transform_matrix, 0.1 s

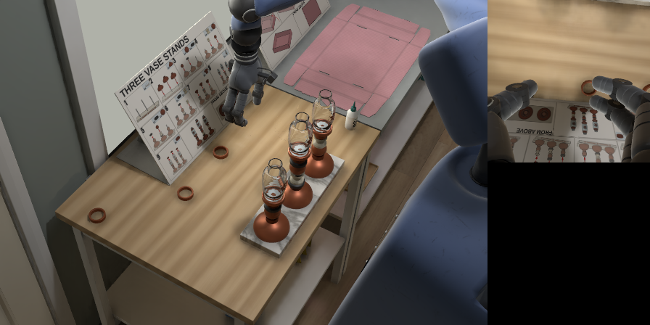R 805 -226 142, -3 0 -100, -31 95 1, 76, tips 0 -57 177, 15 41 171, -15 42 172. Base. Camera -178 660 1399, 50 -45 -74, -66 -75 1
matrix: -0.950 -0.310 -0.033 0.805 -0.310 0.951 0.003 -0.226 0.031 0.014 -0.999 0.142; gripper: 0.076; thumb: 0.000 -0.057 0.177; index: 0.015 0.041 0.171; middle: -0.015 0.042 0.172
base: 0.000 0.000 0.000

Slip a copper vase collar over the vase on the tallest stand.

matrix: -0.951 -0.310 -0.019 0.822 -0.310 0.951 0.007 -0.189 0.016 0.013 -1.000 0.088; gripper: 0.062; thumb: 0.000 -0.047 0.176; index: 0.015 0.036 0.163; middle: -0.015 0.038 0.165
